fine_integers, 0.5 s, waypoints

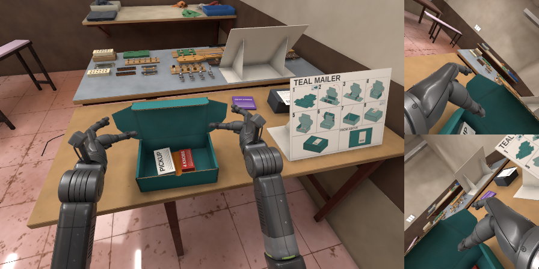R 587 -174 962, 77 61 -21, 62 -78 0, 96, tips 15 -12 123, 24 106 124, 6 107 125, -10 40 67, -21 39 59. L 586 156 960, 77 -61 -21, -62 -79 1, 96, tips 15 12 123, 24 -104 125, 6 -106 125, -10 -40 66, -21 -39 59. Base. Head -10 40. Camera 106 -15 1357, 71 -13 -69, -17 -99 1
58674,-17437,96155,-20411,-7136,-16589,9600,1545,-1210,12304,2378,10569,12432,606,10680,12497,-977,3968,6657,-2136,3905,5945,58645,15604,96038,20484,-7054,16501,9600,1487,1229,12297,2354,-10370,12499,632,-10631,12511,-999,-4041,6616,-2128,-3937,5927,0,0,0,-1704,6963

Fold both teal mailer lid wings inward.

58061,-13603,96005,-20423,-7143,-16591,9600,1553,-1257,12235,2354,10575,12386,600,10659,12500,-979,3977,6643,-2116,3904,5936,58487,11949,95862,20559,-7077,16479,9600,1495,1246,12237,2368,-10578,12419,640,-10594,12500,-1003,-4094,6647,-2100,-3947,5921,-61,20,7,-1702,6963
